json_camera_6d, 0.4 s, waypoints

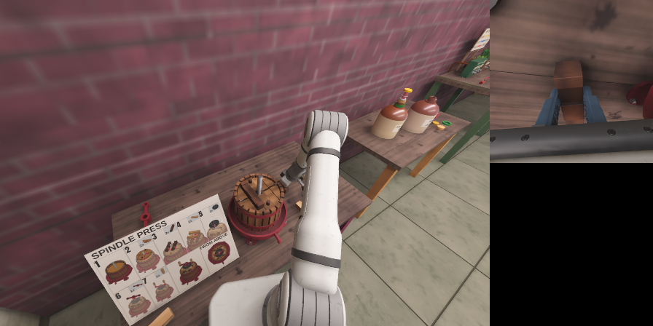R 200 125 1039, -26 49 83, -71 49 -51, 30. Base. Camera 833, 0 -72 -69
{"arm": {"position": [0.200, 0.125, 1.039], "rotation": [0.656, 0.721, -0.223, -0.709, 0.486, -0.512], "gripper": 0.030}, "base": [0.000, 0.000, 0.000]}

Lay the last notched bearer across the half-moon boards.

{"arm": {"position": [0.181, 0.038, 0.906], "rotation": [0.593, 0.761, -0.264, -0.771, 0.442, -0.458], "gripper": 0.000}, "base": [0.000, 0.000, 0.000]}
